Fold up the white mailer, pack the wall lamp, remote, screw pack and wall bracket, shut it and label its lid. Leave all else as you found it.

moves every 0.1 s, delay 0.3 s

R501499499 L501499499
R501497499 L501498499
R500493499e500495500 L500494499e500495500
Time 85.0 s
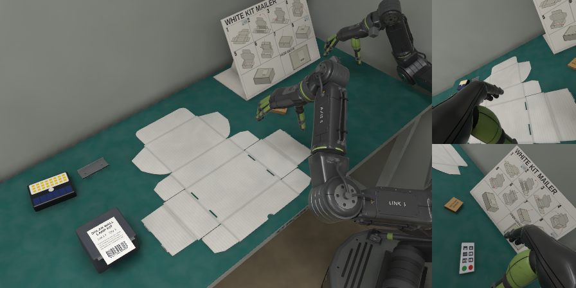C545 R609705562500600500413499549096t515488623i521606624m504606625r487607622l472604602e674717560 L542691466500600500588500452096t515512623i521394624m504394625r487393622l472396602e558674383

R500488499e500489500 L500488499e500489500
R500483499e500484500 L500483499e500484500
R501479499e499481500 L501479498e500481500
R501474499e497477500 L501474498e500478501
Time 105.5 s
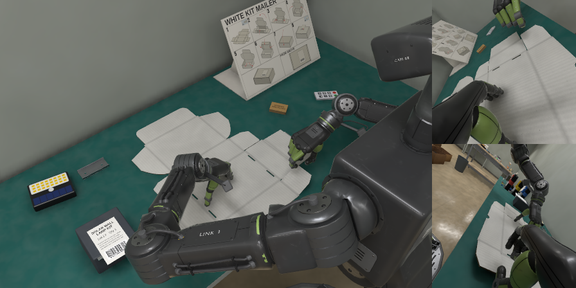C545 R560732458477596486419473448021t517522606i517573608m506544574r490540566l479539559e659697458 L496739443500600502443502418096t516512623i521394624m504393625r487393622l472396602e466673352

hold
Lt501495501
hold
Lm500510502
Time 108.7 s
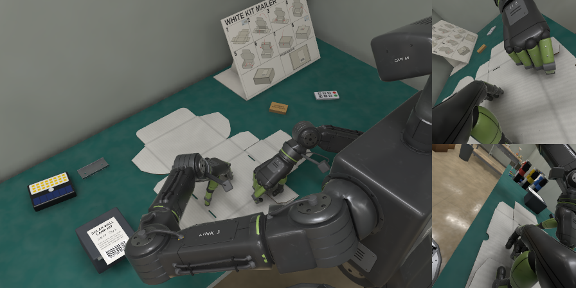C545 R533740435489599493416486447021t517522605i517573608m506544574r490540566l479539559e629711452 L496739443501600502444502417096t516511622i521394624m504393625r487393622l472396602e466673352

Rt500499502
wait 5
Rt500499502
hold
R501501500
R507488506499500501500 Lm500511502
R516469515498500502500t500498501e515492511
R523458521498500503500t500499500
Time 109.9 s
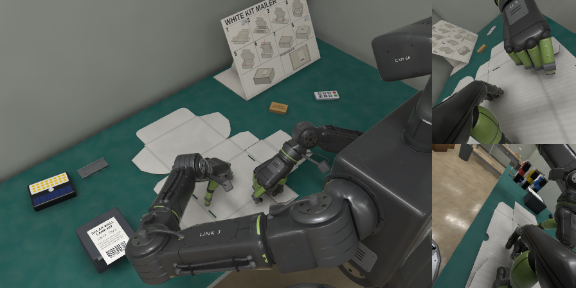C545 R533739435488599493416486447022t516522606i517573608m506544574r490540566l479539559e629711452 L496739443501600502444502417096t515511623i521394624m504393625r487393622l472396602e466673352

R526458523t500500499
R518468531
R505482541500501499500t500501499
R494496547500502498500
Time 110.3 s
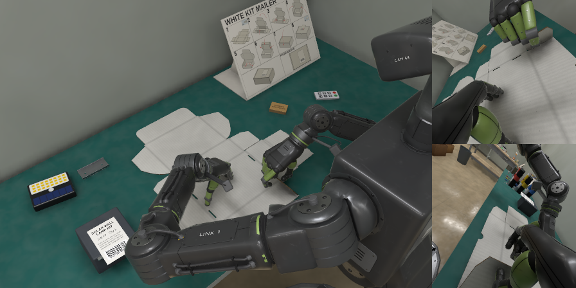C545 R540726441485599491417483447023t516520608i517573608m506544574r490540566l479539559e635708457 L496739443501600502444502417096t515511623i521394624m504394625r487393622l472396602e466673352

R486505549501503498500
R483509549501503498500
R482510549501503498500
R482510550502503498500 Lm501511501
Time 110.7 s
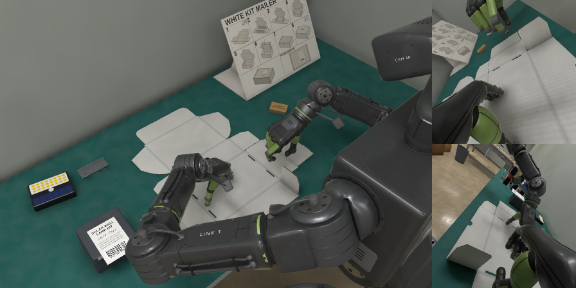C545 R542720459487599492416484449022t516521607i517573608m506544574r490540566l479539559e637701465 L497739443501600502444502417096t515511623i521394624m504394625r487393622l472396602e466673352

R482509549502503499500
R482509549502503499500
R483510549502504498500
R485517541
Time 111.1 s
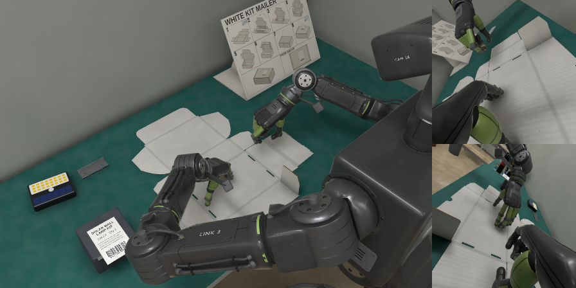C545 R535724478489599493413487452022t516521607i517573608m506544574r490540566l479539559e627698471 L496739443501600502444502417096t515511623i521394624m504394625r487393622l472396602e466673352

R487527531502502499500 Lm500510502
R491532518
R495531505
R496521496
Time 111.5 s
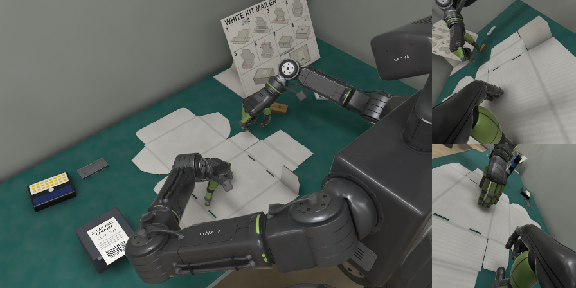C545 R527732501491599494411489456022t516521607i517573608m506544574r490540566l479539559e614693475 L496739443501600502444502417096t516511623i521394624m504394625r487393622l472396602e466673352

R494508492 Lm500509502
R493501492 Lt497496501
R492501492
R494501494
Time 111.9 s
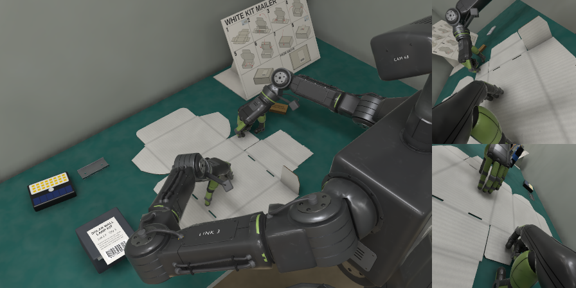C545 R524742503491599495410490457022t516521606i517573608m506544574r490540566l479539559e607693474 L496739443500600502444502418096t516511623i521394624m504394625r487393622l472396602e466673352

R496501495t501501500
Lt498496500
Rt501502500 Lm501508502
hold
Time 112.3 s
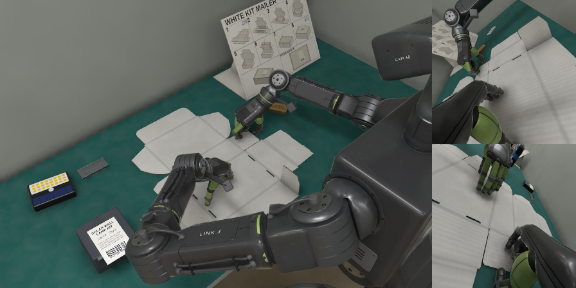C545 R522742501491600496410490457024t516520607i517573608m506544574r490540566l479539559e606693473 L497739443501600502444502417096t515511623i521394624m504395625r487393622l472396602e466673352

Rt501503500 Lt497495501
Lt498496501
Rt501504499
R497500496 Lm501508502
R497497495t502505499
R496495495
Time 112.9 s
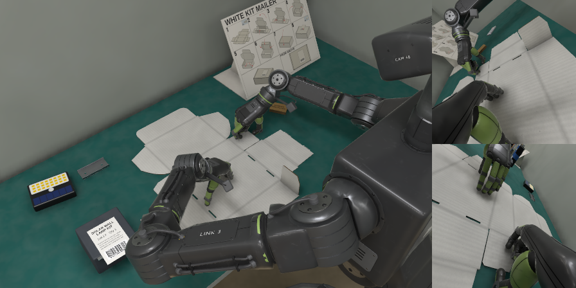C545 R522742501491600496410490457024t516519607i517573608m506544574r490540566l479539559e606693473 L496739443501600502444502417096t515511622i521394624m504394625r487393622l472396602e466673352

R497494496t502506499 Lt498495501m500507502
R502494501t502506498
R508497506t502507498
R508502506 Lm500507502
R504506502t500499500
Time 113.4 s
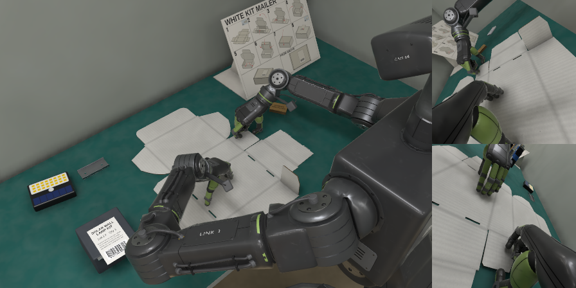C545 R522741501491600496410490457024t516519607i517573608m506544574r490540566l479539559e606693473 L496739443501600502444502417096t515511623i521394624m504394626r487393622l472396602e466673351

R498505498t499497501
R494501495t499496501
R493500493 Lm500507501
R492500492
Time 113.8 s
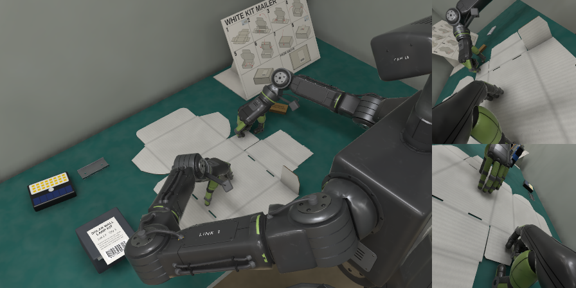C545 R524742503491599495410490457019t518524606i517573608m506544574r490540566l479539559e607693474 L496739443501600502444502417096t515510623i521394624m504394626r487393622l472396602e466673352

R494496494499500501500t500499500 Lt499496501
R496492494499500502500
R496487495498500504500t501502499
R496483495497500506500
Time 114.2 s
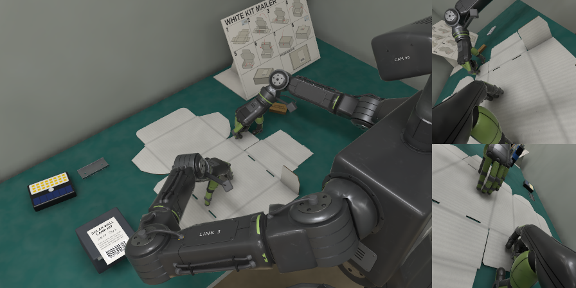C545 R522742501491600496410490457024t516519607i517573608m506544574r490540566l479539559e606694473 L496739443500600502444502417096t515511623i521394624m504394625r487393622l472396602e466673352

R494480493496500507500t501504498
R491478491496500507500
R487477487497500506500t502505498 Lm500505502
R485478486498500504500t502506498 Lt499496501
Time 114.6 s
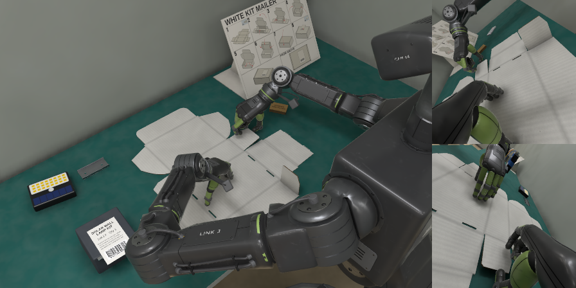C545 R522736501485599493411483457025t516518608i517573608m506544574r490540566l479539559e608694473 L496739443501600502444502417096t515511623i521394624m504395625r487393622l472396602e466673352

R492484493498500502500
R503493503 Lm500505501
R516509515499501502500t500501500
R523525520t499498501
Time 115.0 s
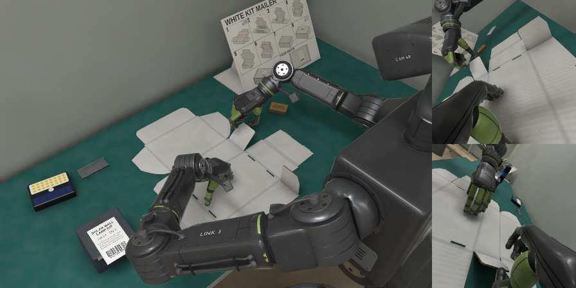C545 R518727498478597490413476458023t516520606i517573608m506544574r490540566l479539559e608694473 L496739443501600502444502417096t515511623i521394624m504394626r487393622l472396602e466673352

R516532512499500502500
R503527501499500502500
R497516496 Lt499497500
R498505498
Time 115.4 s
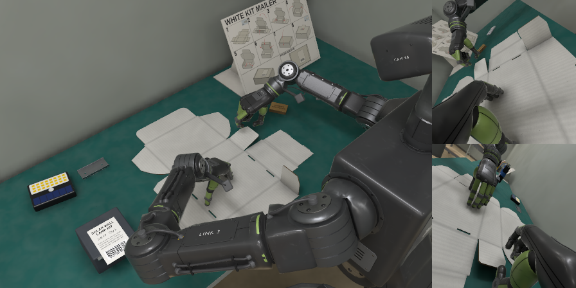C545 R524733503476596488413473459020t517523606i517573608m506544574r490540566l479539559e610694473 L496739443500600502444502418096t515510623i521394624m504394625r487393622l472396602e466673352

hold
Lt499497501
hold
hold
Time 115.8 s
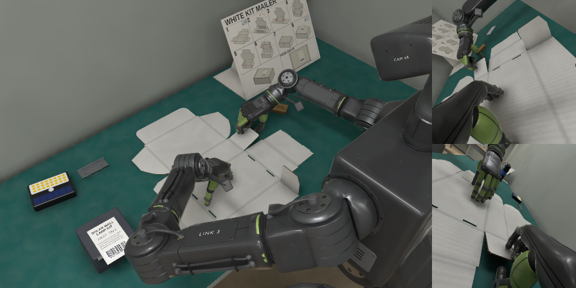C545 R523739503474596487413471459021t516522606i517573608m506544574r490540566l479539559e609696472 L496739443500600502443502418096t515510623i521394624m504393625r487393622l472396602e466673352

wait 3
R495497496
R491494492 Lt499497500
R488488489
R487484488501500499500
R483481485
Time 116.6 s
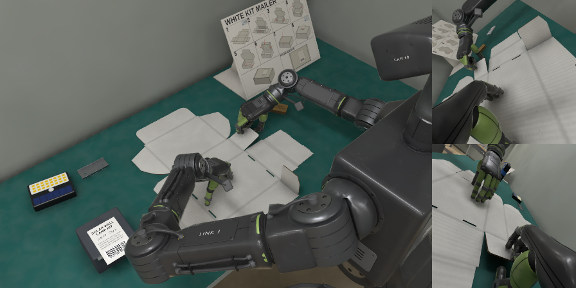C545 R523739502474596487413472459021t516522606i517573608m506544574r490540566l479539559e609696472 L496739443500600502443502418096t515510623i521394624m504394625r487393622l472396602e466673352

R478481480501500498500 Lm500506502
R472484475501500497500
R467490471502500497500
R467502471503500496500t500499501
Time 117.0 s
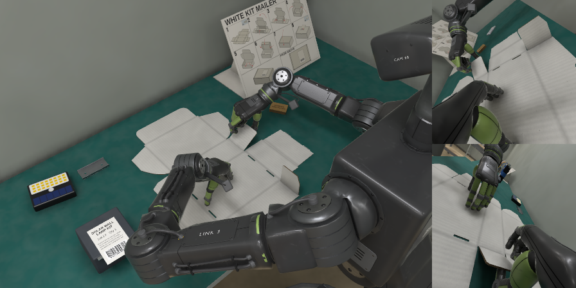C545 R516733497475596488413473459022t516521606i517573608m506544574r490540566l479539559e607696471 L496739443500600502443502418096t515510622i521394624m504393625r487393622l472396602e466673352

R469514473503499494500
R476524478503500494500
R484528484503500495500 Lm499506502
R492519492t501501500
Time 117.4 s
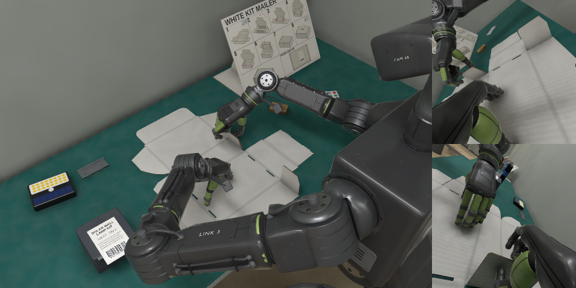C545 R503730486481598491412479458022t516521607i517573608m506544574r490540566l479539559e598695469 L496739443501600502443502418096t515510622i521394624m504393625r487393622l472396602e466673352

Lt500498501
Rt501501500
hold
Lm500506501
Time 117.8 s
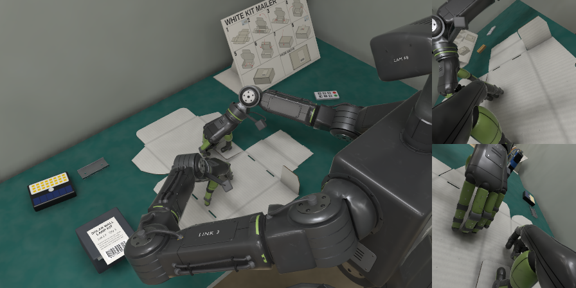C545 R496739479488599494411487457023t516521606i517573608m506544574r490540566l479539559e589694465 L496739443501600502443502418096t515510622i521394624m504393625r487393622l472396602e466673352

hold
R501502499
hold
Lt500497501
Rt500500501 Lm500505501
hold
Lt500497500
hold
R503497501
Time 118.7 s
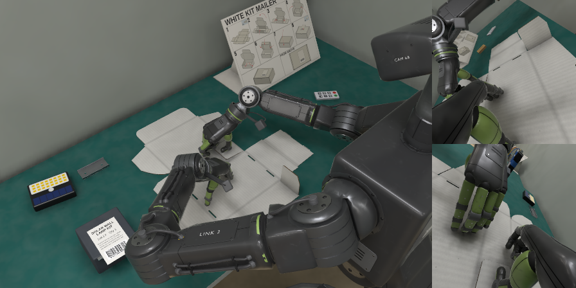C545 R495739479488599494411487457022t517521606i517573608m506544574r490540566l479539559e589694465 L496739443501600502443502418096t515511623i521394624m504394625r487393622l472396602e466673352

R511481508499500502500t500500502 Lt500497501
R519464516498500503500t500500501 Lt500497501
R524458521498500503500
R527463521t500500499
R533473518
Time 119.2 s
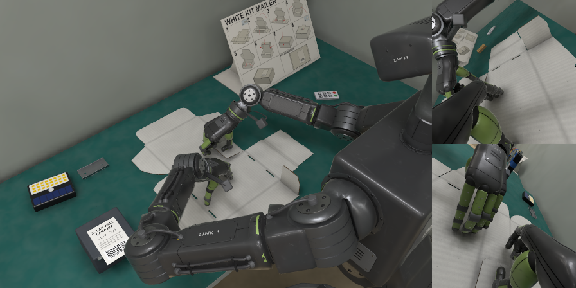C545 R497736480487599494411486457022t517521607i517573608m506544574r490540566l479539559e591694466 L496739443501600502443502418096t516510623i521394624m504393625r487393622l472396602e466673352

R539485514500499499500
R545498510500499498500
R548507506500499498500
R549510505500498498500
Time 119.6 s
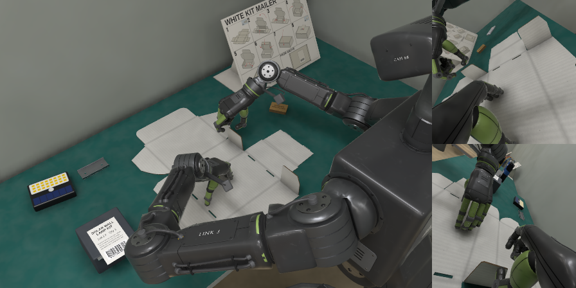C545 R509721489484598493411483457022t517521607i517573608m506544574r490540566l479539559e602693473 L496739443500600502443502418096t515510623i521394624m504394625r487393622l472396602e466673352

R549510505500498498500
R549510504500499498500
R549510504501499498500 Lm499505502
R549510505501499498500
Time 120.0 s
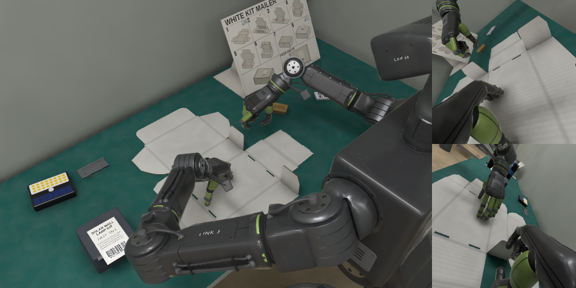C545 R530722492487599494412485455022t517521606i517573608m506544574r490540566l479539559e619695474 L496739443500600502443502418096t515510623i521394624m504394625r487393622l472396602e466673352

R545514504500498498500
R534525502
R521533500500499499500
R509532498
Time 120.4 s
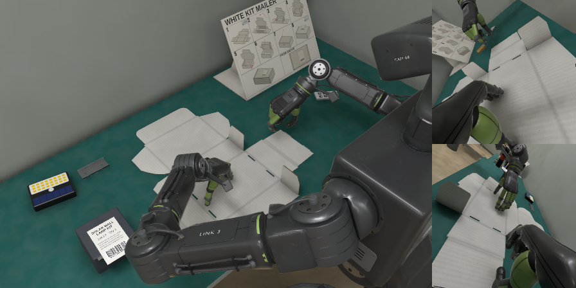C545 R549726494489599495412488454022t517521606i517573608m506544574r490540566l479539559e638695472 L496739443500600502443502418096t515510623i521394624m504394625r487393622l472396602e466673352

R500524497
R494512495 Lm500505502
R491503493
R491502491500500499500
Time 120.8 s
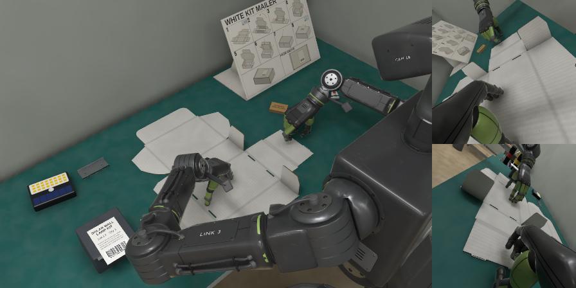C545 R562739495490599495413489452022t517521606i517573608m506544574r490540566l479539559e645696467 L496739443501600502443502418096t515510623i521394624m504394625r487393622l472396602e466673352

R492501492 Lm500505501
R495501495500500500500
Lt501497501
R496502496
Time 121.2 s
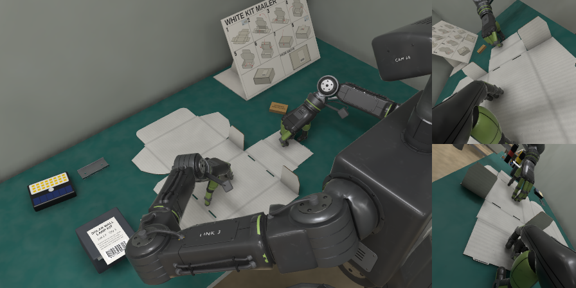C545 R560742493491599495413490452022t516521606i517573608m506544574r490540566l479539559e643698466 L496739443501600502443502418096t515510623i521394624m504394626r487393622l472396602e466673352

Rt501502500
Lm500504501
Lt501497500
Rt501503500
R497501495 Lm500504501
R497499495t501504500
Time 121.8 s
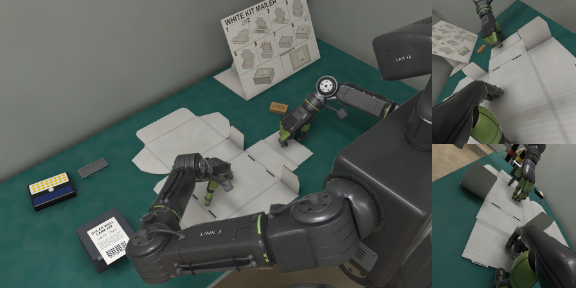C545 R559742492492600496413491452024t516519607i517573608m506544574r490540566l479539559e643698467 L496739443500600502443502418096t515511623i521394624m504394625r487393622l472396602e466673352

R496496496
R496494496t501505499 Lm500504502
R496492496t502506498
R497491496t502507498 Lt501497501
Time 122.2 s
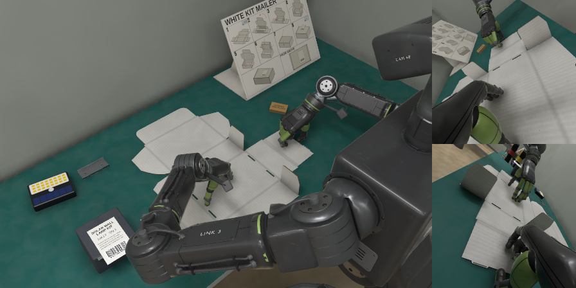C545 R559742492492600496413491452024t516519607i517573608m506544574r490540566l479539559e643698467 L496739443500600502443502418096t515511622i521394624m504394625r487393622l472396602e466673352

R496490496t502508497
R496491496
R498492498t502509497
R504494503t502509497
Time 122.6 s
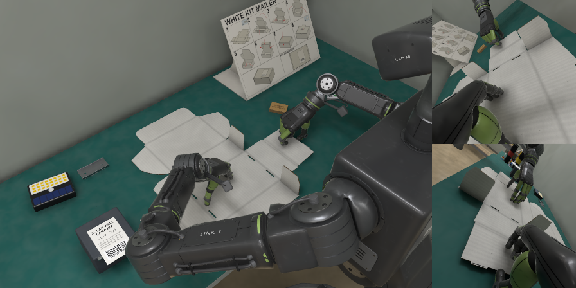C545 R559739492491600496413490452025t516518608i517573608m506544574r490540566l479539559e643697467 L496739443500600502443502418096t515511622i521394624m504394625r487393622l472396602e466673352

R509498507
R507505505
R504510503t499497501
R502512501t499495502
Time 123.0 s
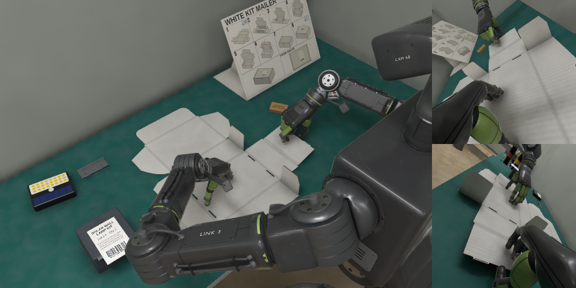C545 R560737493491599495413490452018t517525605i517573608m506544574r490540566l479539559e644696468 L496739443501600502443502418096t516511623i521394624m504394626r487393622l472396602e466673352

R500511500t499494502
R496506496 Lm499504501
R493501494
R492500492
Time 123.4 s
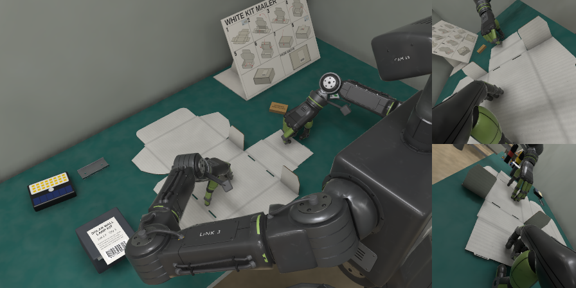C545 R562741494491599495413490452020t517524606i517573608m506544574r490540566l479539559e644697467 L496739443501600502443502418096t516510623i521394624m504394626r487393622l472396602e466673352

R492499492
R495494495499500501500 Lt500497501m500504501
R496488496498500503500
R496482496497500505500t501503499 Lm500503501
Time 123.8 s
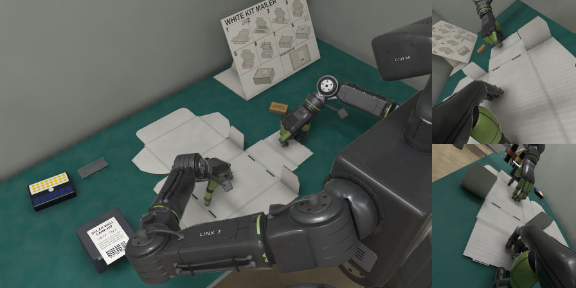C545 R559742492491600496413490452023t516520606i517573608m506544574r490540566l479539559e643698467 L496739443500600502443502418096t515510623i521394624m504394625r487393622l472396602e466673352

R494478494496500507500t500503498
R490475490496500507500
R485474486496500506500t501505497 Lm500502501
R481474483497500505500t501506498
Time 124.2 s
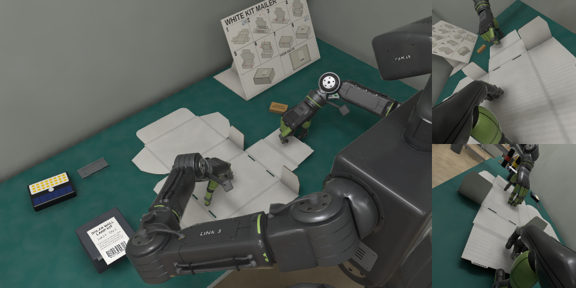C545 R558737492486599493413485453025t516518608i517573608m506544574r490540566l479539559e644698467 L496739443501600502443502418096t515511623i521394624m504395625r487393622l472396602e466673352

R480477483498500503500t501506498 Lt501496501
R490484492498500502500 Lm500502501
R503492504t500502500
R514505513t500498501
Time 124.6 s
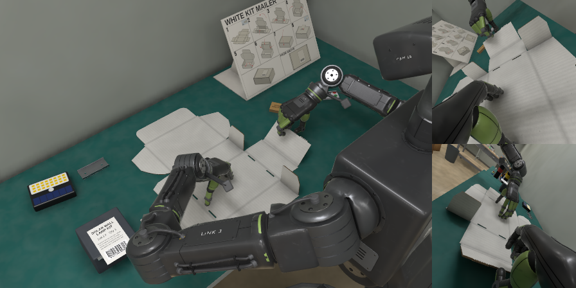C545 R554727488479597489415476453024t516519606i517573608m506544574r490540566l479539559e643697467 L496739443500600502443502418096t515511623i521394624m504394625r487393622l472396602e466673352

R519518516
R521524517499500501500t500498501
R518525515 Lt501498500
R509526506500500502500
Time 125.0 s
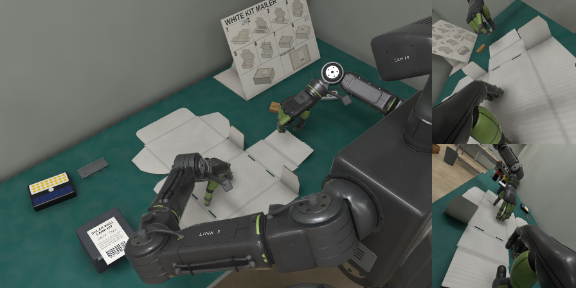C545 R554724488478597488415474454020t517523605i517573608m506544574r490540566l479539559e644697468 L496739443500600502443502418096t516510623i521394624m504393625r487393622l472396602e466673352

R499524498500500502500
R497514497 Lt501497501
R499504499
Lm499504502
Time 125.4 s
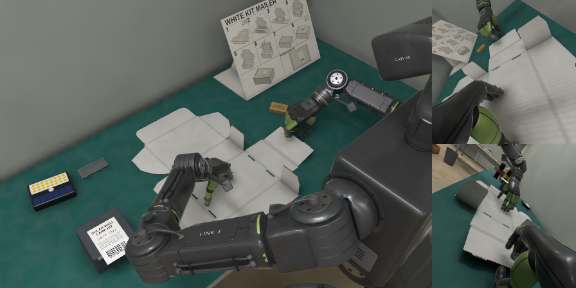C545 R561737494475596486416471454022t517522606i517573608m506544574r490540566l479539559e646698465 L496739443500600502443502418096t515510623i521394624m504393625r487393622l472396602e466673352

hold
hold
hold
hold
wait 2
